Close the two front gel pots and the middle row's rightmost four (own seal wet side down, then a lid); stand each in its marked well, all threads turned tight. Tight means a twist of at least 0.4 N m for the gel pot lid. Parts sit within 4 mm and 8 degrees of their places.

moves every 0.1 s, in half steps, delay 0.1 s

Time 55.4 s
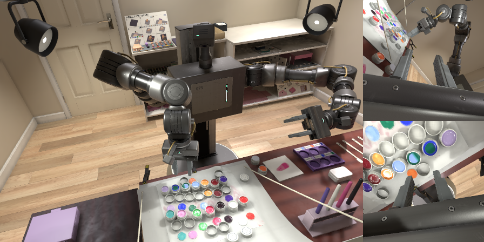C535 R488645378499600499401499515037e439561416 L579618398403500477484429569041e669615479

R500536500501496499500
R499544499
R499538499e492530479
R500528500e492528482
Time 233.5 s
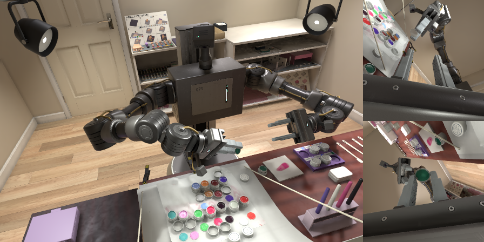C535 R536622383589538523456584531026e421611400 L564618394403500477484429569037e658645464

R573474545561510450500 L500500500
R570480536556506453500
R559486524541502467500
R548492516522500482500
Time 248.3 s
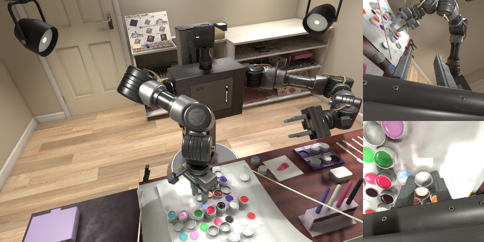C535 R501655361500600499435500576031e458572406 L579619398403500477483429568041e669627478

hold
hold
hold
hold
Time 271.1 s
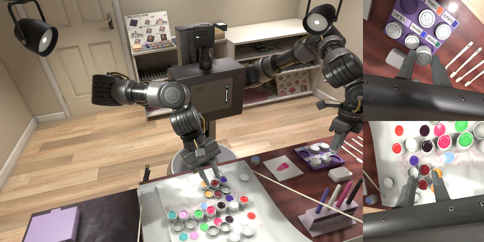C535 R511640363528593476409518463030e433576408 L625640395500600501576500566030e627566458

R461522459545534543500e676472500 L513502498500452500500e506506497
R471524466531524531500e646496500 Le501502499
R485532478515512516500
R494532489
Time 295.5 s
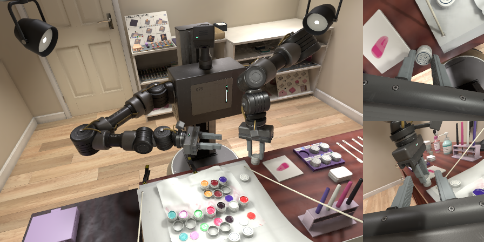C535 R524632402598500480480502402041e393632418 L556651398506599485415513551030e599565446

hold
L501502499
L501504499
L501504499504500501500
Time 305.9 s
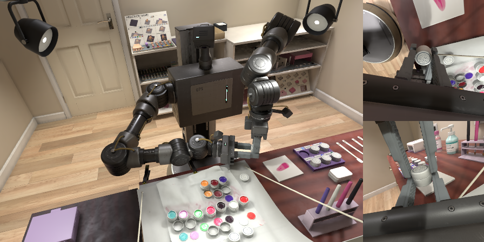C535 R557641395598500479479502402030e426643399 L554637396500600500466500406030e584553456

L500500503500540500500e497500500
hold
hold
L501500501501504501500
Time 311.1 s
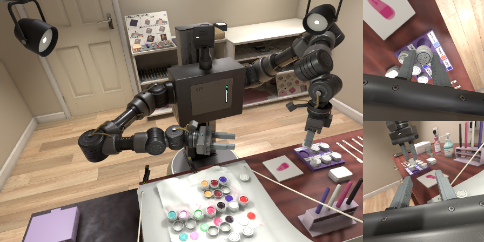C535 R536631400598500480480502402044e404632409 L603641403500600500552500585030e627563461

L503552503
L501544501
L500532503
L499522501
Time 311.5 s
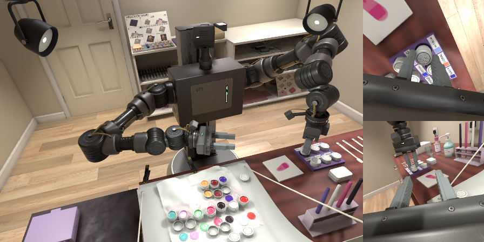C535 R536631400598500480480502402044e404632409 L604649403500600500552500585030e630567459

L500512500
L500506500500500500510
L500500500500500500507
hold
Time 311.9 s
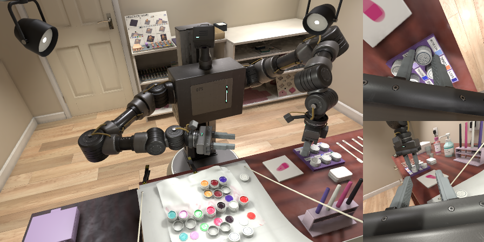C535 R536631400598500480480502402044e404632409 L604652403500600500552500585039e631569458

hold
hold
hold
hold
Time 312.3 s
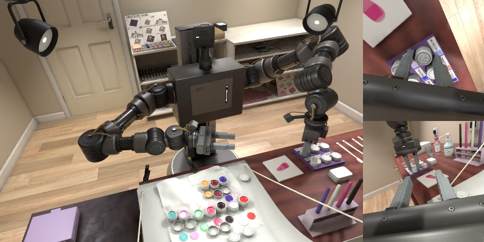C535 R536631400598500480480502402044e404632409 L604652403500600500552500585037e631569458

hold
L500480500
L500460503
L499438507
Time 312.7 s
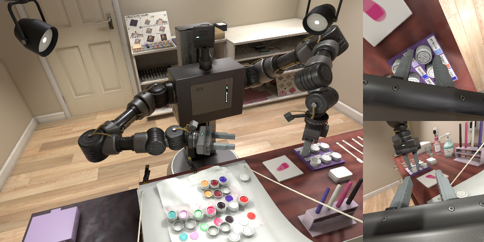C535 R536631400598500480480502402044e404632409 L604649403500600500552500585037e631568458

L497430516e480456528
L490432537e482442546
L486442560e497448557
L486454566e510462555
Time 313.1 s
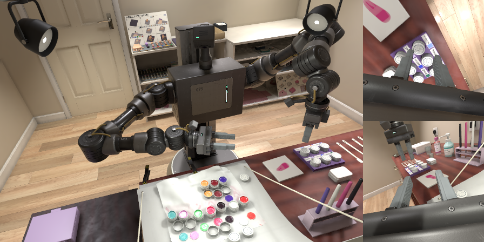C535 R536631400598500480480502402044e404632409 L602636408500600500552500585037e628560465

L489468557
L492484533
L496494513
hold
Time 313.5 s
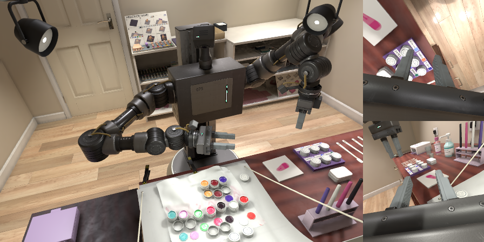C535 R536631400598500480480502402044e404632409 L600630418500600500552500585037e630554474

hold
hold
hold
hold
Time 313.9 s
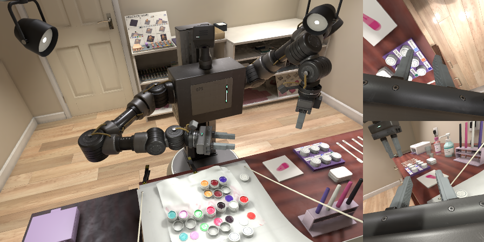C535 R536631400598500480480502402044e404632409 L600630418500600500552500585037e630554474

hold
hold
hold
hold
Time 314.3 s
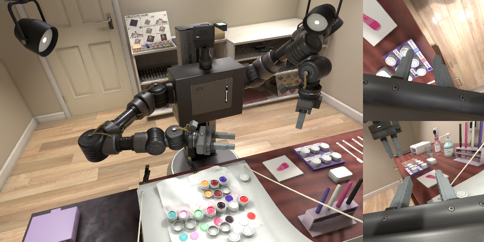C535 R536631400598500480480502402044e404632409 L600630418500600500552500585037e630554474

hold
hold
hold
hold
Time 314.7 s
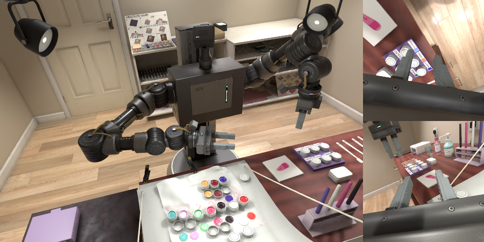C535 R536631400598500480480502402044e404632409 L600630418500600500552500585037e630554474

hold
hold
hold
hold
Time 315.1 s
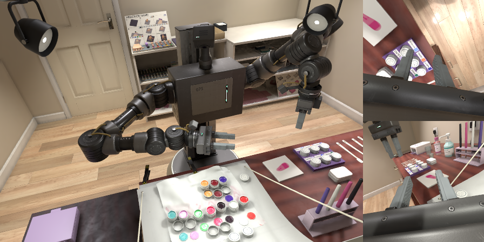C535 R536631400598500480480502402044e404632409 L600630418500600500552500585037e630554474

done
